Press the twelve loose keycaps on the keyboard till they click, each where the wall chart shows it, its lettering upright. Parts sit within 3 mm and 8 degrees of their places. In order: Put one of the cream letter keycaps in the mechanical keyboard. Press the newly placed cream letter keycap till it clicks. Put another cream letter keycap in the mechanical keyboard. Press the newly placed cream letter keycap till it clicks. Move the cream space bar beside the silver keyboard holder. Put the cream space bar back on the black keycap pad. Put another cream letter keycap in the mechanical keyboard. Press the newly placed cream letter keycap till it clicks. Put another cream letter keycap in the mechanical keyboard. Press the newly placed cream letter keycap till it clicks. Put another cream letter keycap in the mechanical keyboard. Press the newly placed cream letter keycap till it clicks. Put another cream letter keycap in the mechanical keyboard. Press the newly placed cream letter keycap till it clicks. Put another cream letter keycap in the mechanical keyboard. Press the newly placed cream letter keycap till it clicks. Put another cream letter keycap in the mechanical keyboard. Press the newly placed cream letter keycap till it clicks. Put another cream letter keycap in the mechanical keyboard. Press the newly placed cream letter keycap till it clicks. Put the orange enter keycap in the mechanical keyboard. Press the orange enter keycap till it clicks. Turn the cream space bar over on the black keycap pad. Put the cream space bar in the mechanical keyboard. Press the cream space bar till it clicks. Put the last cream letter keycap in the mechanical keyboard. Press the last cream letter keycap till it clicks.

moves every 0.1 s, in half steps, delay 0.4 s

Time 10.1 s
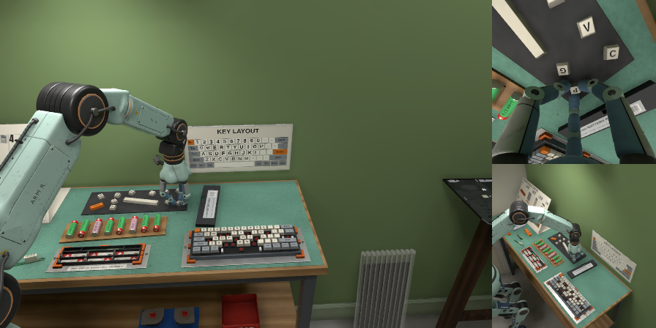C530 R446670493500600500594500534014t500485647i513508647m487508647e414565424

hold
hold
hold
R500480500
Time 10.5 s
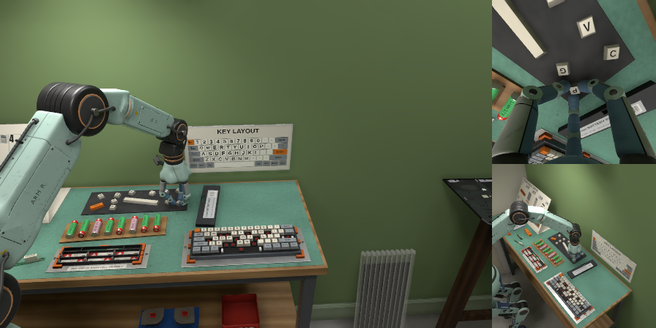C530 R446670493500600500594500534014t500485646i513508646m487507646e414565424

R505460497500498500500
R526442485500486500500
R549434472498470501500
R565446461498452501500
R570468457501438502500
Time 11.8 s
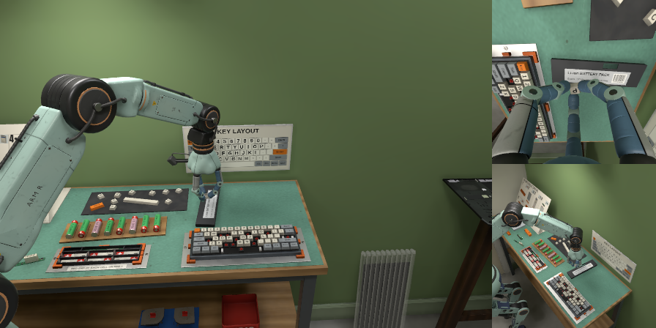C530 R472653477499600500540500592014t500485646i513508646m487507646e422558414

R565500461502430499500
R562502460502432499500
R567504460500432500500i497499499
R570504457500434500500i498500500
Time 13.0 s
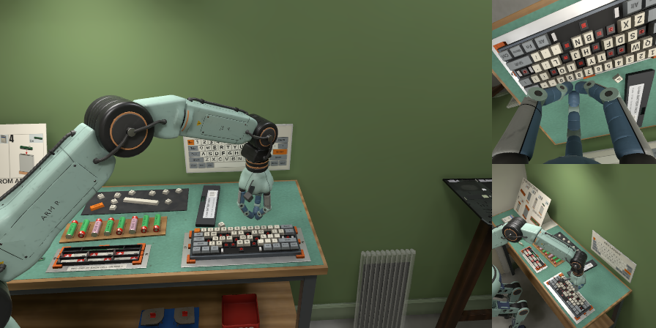C530 R507654456499600499429500570003t500490647i509505646m492504647e441566407

R440492526500486500500
R420506535500476500500
R409522540500468500500
R423542533502468499500
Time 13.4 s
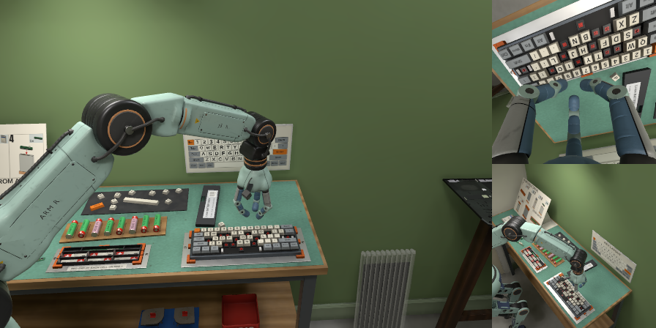C530 R505652457499600499428500569027t500478647i518511646m482511647e440565407

R451562521502474499500
R477562508501484502500
R491550504501492502500
R498528501
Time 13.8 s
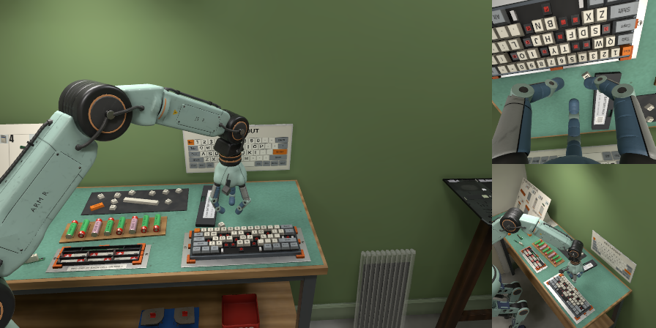C530 R487655465500600500416500554036t500474646i522513646m477513647e431559409

hold
R500502500500500500500
hold
hold
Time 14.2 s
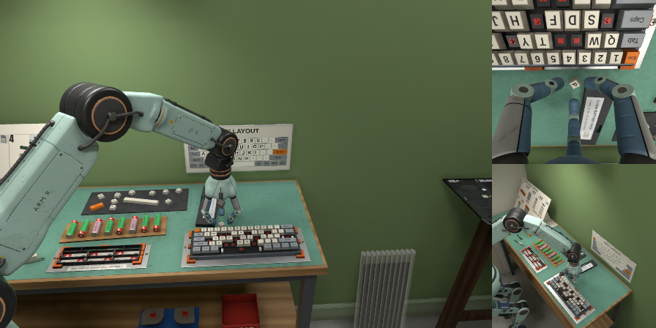C530 R483667467500600500410500544036t500474646i523513646m477513647e430561412

R500502500
R500504500
R500508500500498500500
R500510500
R500510500
R500508500
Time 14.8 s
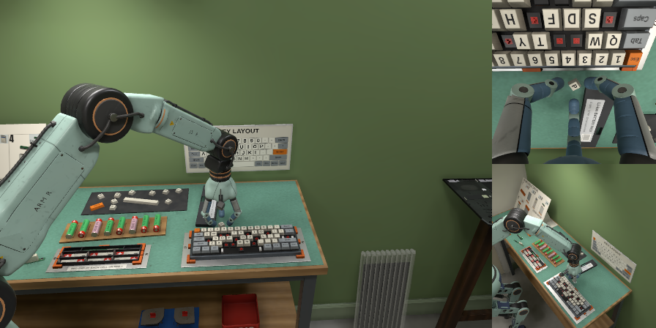C530 R483668467500600500410500544036t500474646i523513646m477513647e430562413

hold
R500504500
R500504500
hold
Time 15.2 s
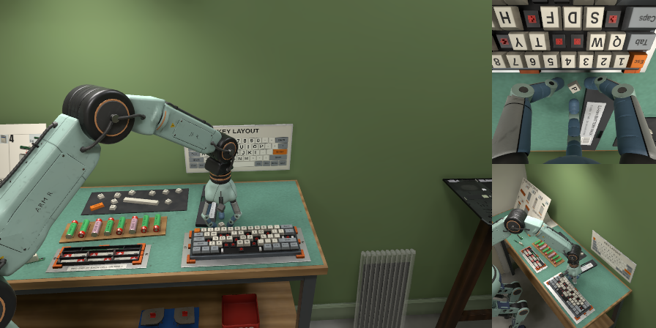C530 R482670467500600500410500544036t500474646i523513646m477513647e430563413

R500502500
R500504500
hold
R500500500
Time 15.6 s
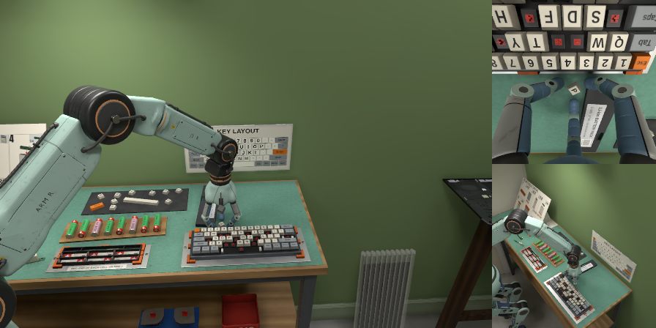C530 R482671467500600500410500544036t500474646i523513646m477513647e430563413

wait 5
Rt500504500i496498500m505497500
hold
Rt500504500i496498500
R499500498t500504500i496498500m505497499
Rt500504500i496497500m505497500
Rt500504500i496497500
Rt500504500i496497500m504498500
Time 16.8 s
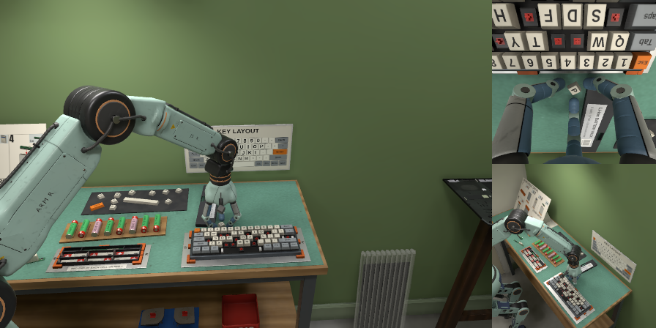C530 R482671467500600500410500544030t500477646i520512647m480512647e430563414

Rt500504501i495498500m505497500
Rt500502501i495498500m505497500
Rt500499500i495498500m500500499
Rt500503499i498499499m503498498
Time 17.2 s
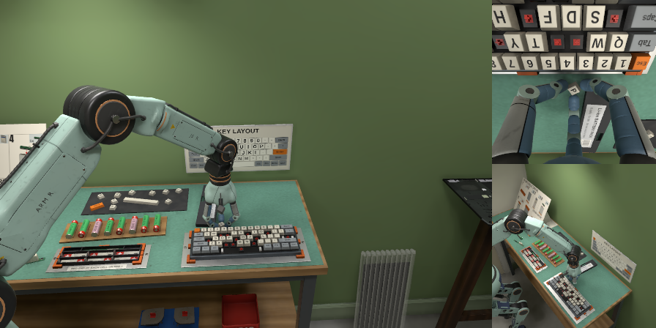C530 R482671467500600500410500544020t500482646i516509647m485509647e430563413

Rt500506497i496498497m507496496
hold
Rt500505498
Rm505495498
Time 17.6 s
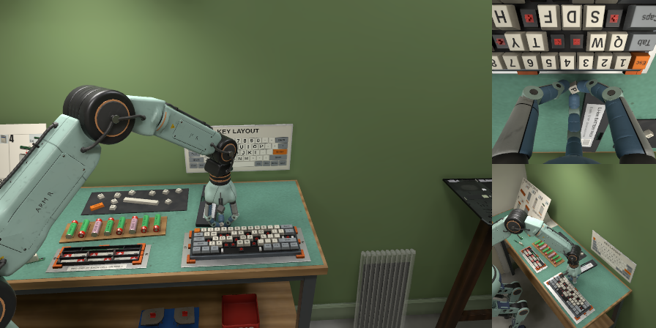C530 R482671467500600500410500544015t500483648i512507647m487508648e430563413

hold
hold
hold
hold
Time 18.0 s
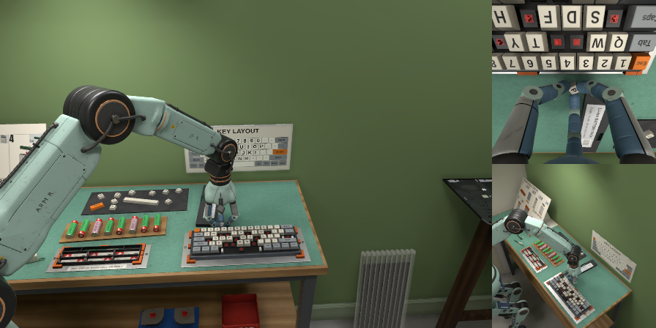C530 R482671467500600500410500544013t500485647i511507646m488508647e430563413

hold
R500480500
R503460501500506500500
R511448498500526500500
R517446493500546500500
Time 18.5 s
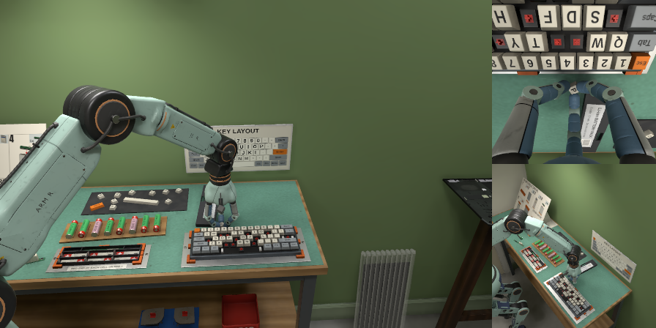C530 R482671467500600500410500544013t500485647i511507646m488508647e430563413

R522452490498560501500
R525466488497566499500
R532476486499570498500
R532482486500568500500
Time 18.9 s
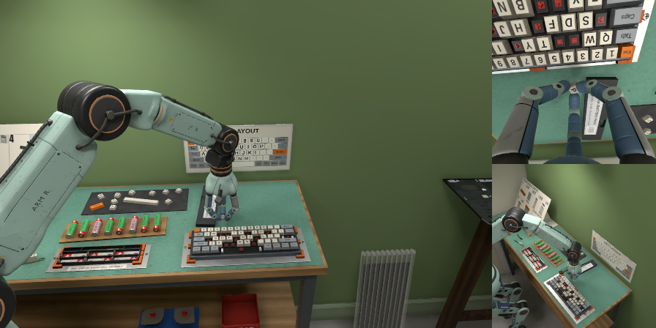C530 R484662466500600500417500556013t500485647i511507646m488508648e429560411

R533488485500568500500
R538492484500570500500
R537496483500570500500i497498499m505494497
R537498483499568498500
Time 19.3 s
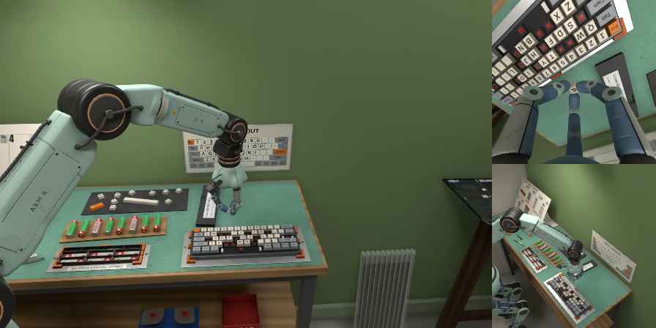C530 R490655463501600500454500589013t500485647i511507646m488508648e430559409

R538500484499570498500
R538500484500570500500
R537502483500570500500
R538504481499568498500
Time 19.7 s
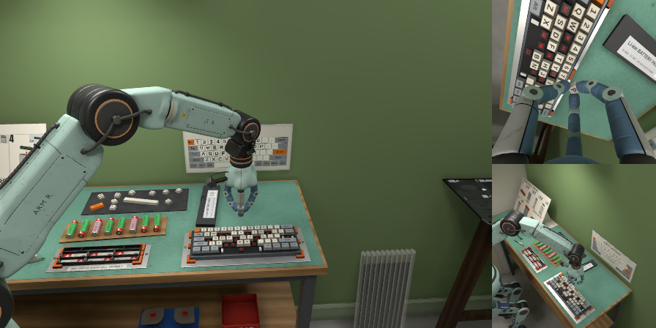C530 R498653460500600500506500600013t500485647i511507646m488507647e435561407

R544508480499566498500
R546514479500556500500
R537524483500536500500
R522532490502516499500
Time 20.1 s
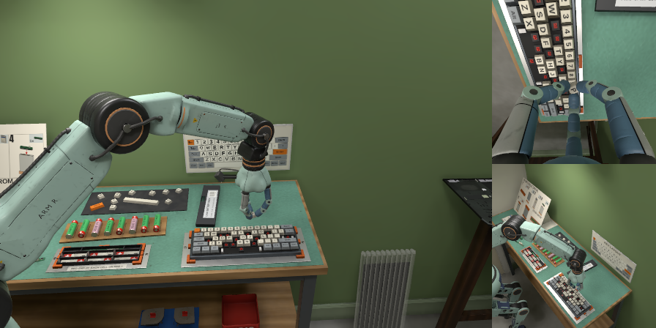C530 R506653456500600500556500583013t500485647i511506646m487507647e439564406

R511524495
R503508498499502498500
R500500500
hold
